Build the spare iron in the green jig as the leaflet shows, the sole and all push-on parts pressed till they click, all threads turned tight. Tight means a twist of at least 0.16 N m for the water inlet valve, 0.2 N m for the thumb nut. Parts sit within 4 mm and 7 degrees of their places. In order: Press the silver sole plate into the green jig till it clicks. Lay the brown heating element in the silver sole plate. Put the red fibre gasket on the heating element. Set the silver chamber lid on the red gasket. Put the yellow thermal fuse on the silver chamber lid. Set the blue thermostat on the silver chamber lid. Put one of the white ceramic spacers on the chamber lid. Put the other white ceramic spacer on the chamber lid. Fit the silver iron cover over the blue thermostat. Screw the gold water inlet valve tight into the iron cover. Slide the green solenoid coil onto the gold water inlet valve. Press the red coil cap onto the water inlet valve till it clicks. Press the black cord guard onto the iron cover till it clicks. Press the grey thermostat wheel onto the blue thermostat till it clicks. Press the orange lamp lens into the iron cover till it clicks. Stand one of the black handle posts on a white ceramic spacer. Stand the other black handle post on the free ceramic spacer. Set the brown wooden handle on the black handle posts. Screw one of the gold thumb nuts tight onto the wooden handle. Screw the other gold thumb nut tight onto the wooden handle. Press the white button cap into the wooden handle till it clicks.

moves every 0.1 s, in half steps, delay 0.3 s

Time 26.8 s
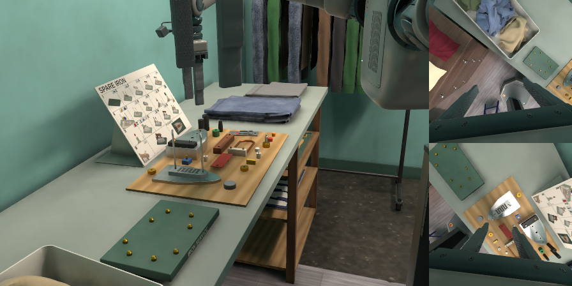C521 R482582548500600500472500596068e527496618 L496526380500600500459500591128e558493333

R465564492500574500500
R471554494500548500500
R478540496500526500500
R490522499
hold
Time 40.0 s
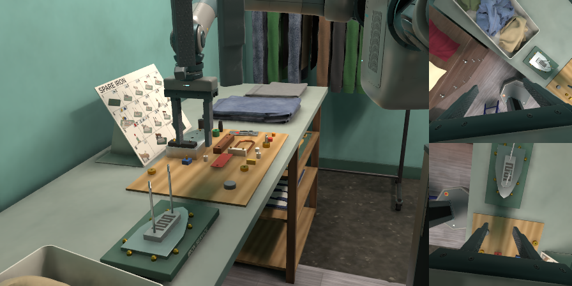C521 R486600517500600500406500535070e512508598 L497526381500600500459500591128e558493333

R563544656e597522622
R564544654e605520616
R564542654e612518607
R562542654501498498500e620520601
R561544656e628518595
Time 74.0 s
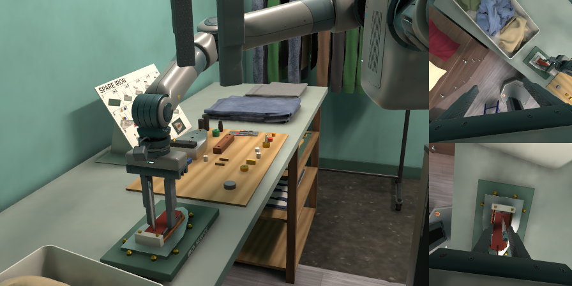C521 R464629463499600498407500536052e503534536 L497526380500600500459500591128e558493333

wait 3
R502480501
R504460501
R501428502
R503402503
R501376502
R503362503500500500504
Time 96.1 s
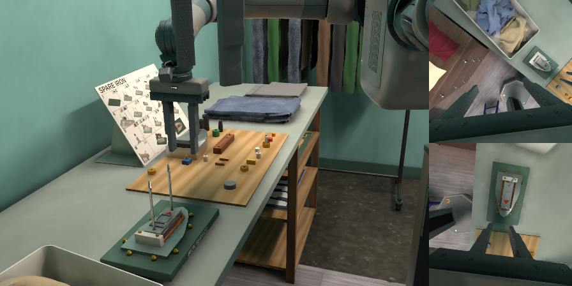C521 R480594490500600503407499536046e502512569 L497526381500600500459500591128e558493333

R583562639e560530630
R583562639
R583562639498498499500
R583562639
R583560639e600534620
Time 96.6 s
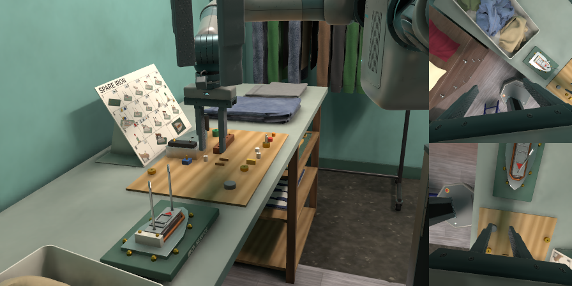C521 R498608521500600501407499536046e515519604 L497526381500600500459500591128e558493333

R582560634e605526616
R577558629500500500500e608522604
R567550612e602516590
R555540594
R542528567
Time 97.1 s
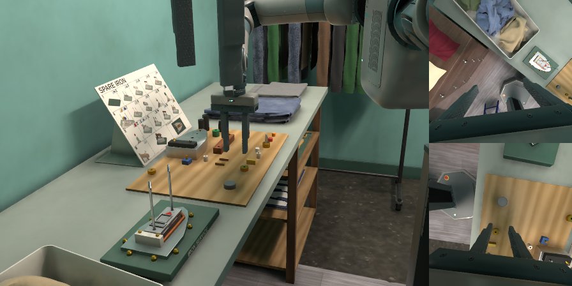C521 R515621550500600500406500535046e536526629 L497526381500600500459500591128e558493333

R529520545
R516510525
hold
hold
hold
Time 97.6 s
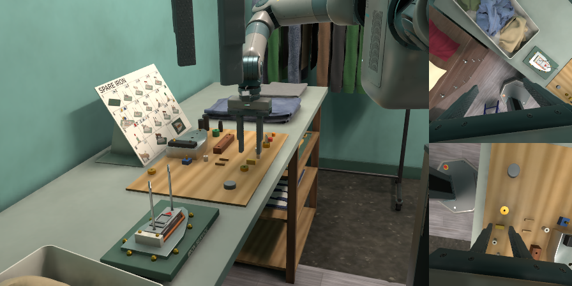C521 R524628565500600500406500535046e549528639 L497526381500600500459500591128e558493333

hold
hold
hold
R501500498
hold
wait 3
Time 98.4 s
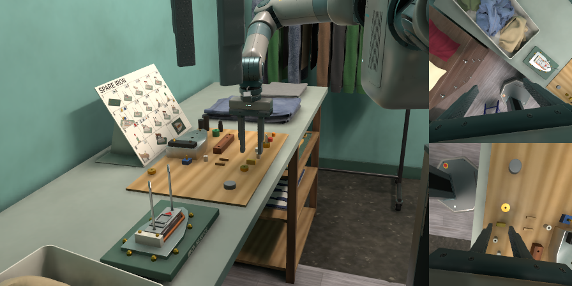C521 R525629566500600500406500535046e550528640 L497526381500600500459500591128e558493333

R501512502
R501524502
R501536502
R501538502
R501534502
R504526501
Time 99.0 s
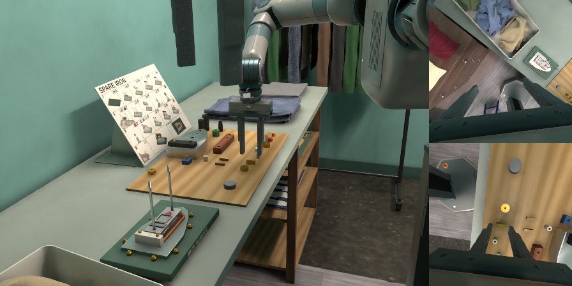C521 R525631566500600500406500535046e550530639 L497526381500600500459500591128e558493333

hold
R502506501
hold
R502500501500500500474
hold
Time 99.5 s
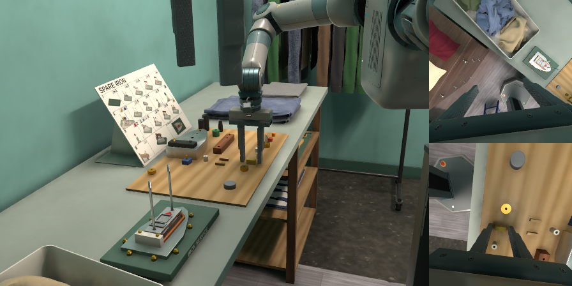C521 R525637566500600500406500535046e550533639 L497526381500600500459500591128e558493333

hold
hold
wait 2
R502484501
R500468500e499478504
R496448493e495466505
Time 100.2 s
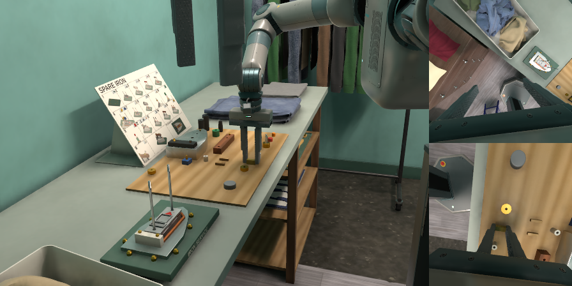C521 R525637566500600500406500535029e550533639 L497526381500600500459500591128e558493333

R490436483e484460498
R476434460
R460436435500500500500
R441438405
R428438385e391474406
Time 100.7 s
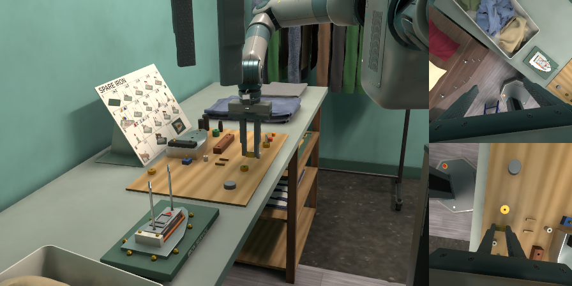C521 R524629565500600500406500535029e549529639 L497526381500600500459500591128e558493333

R419434372e386466392
R416432367e391466381
R416432365e402466380
R418432366498502501500e412468374
R416432365e421468373
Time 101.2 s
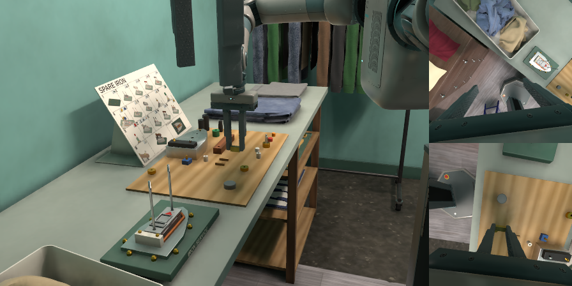C521 R508615541500600500406500535029e527521620 L496526381500600500459500591128e558493333

R418432368e431468371
R419434370e440470372
R422436375e449472374
R430444390e459476383
R444454408
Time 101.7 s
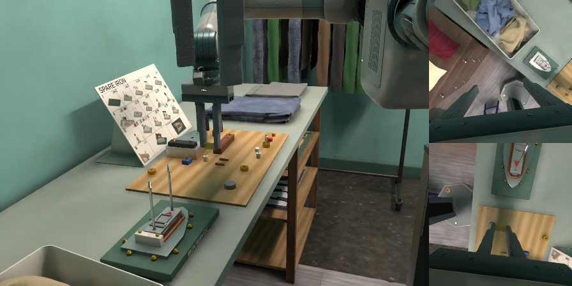C521 R490601513500600500407500536029e510514594 L497526380500600500459500591128e558493333

R460464435
R474476458
R487486480
hold
hold
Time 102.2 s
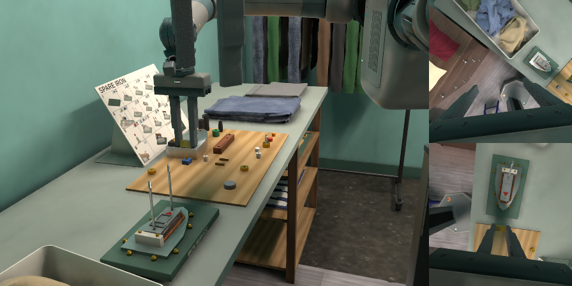C521 R479593496500600500407500536029e504510577 L497526380500600500459500591128e558493333

R502498501
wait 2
B501504500
B504514500
B508528500
B512541500
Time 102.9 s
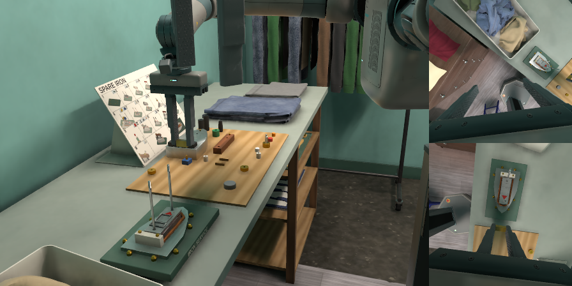C521 R477592494500600499407500536029e504510574 L497526380500600500459500591128e558493333

R498502491502500499500 B515549500
R500500492 B515551500
B514547500
B511538500
B507525500
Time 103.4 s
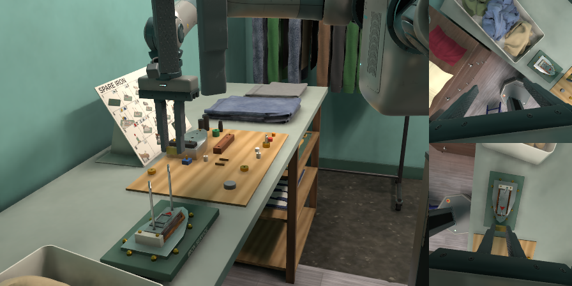C521 R471592479500600499407500536029e497510559 L490526366500600500459500591128e552493318

B503510500
hold
hold
hold
R500500494
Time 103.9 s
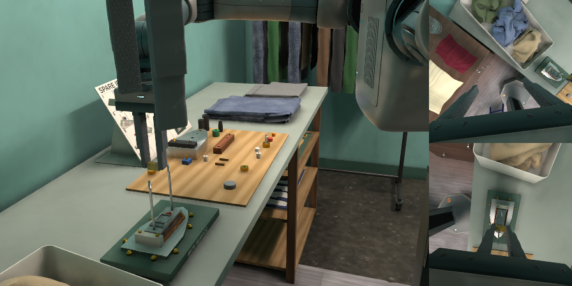C521 R464592461500600500407500536029e491510543 L484526348500600500459500591128e545492301

hold
hold
hold
hold
hold
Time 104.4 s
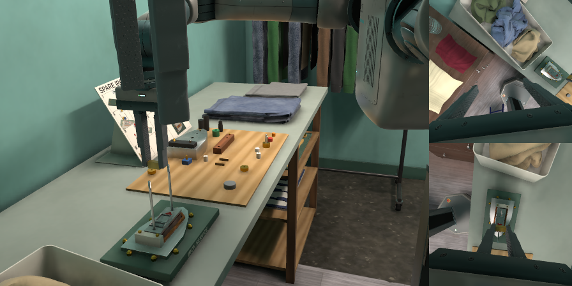C521 R464592462500600500407500536029e490510542 L484526348500600500459500591128e545493301

hold
hold
hold
R502512501
R501528502
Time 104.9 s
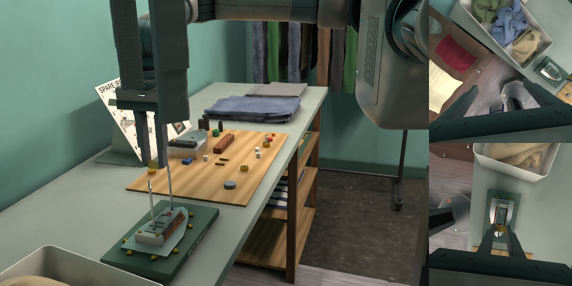C521 R464592462500600500407500536029e490510542 L484526349500600500459500591128e545493301

R502552501
R502570499
R502588499
R502598499
R502594501
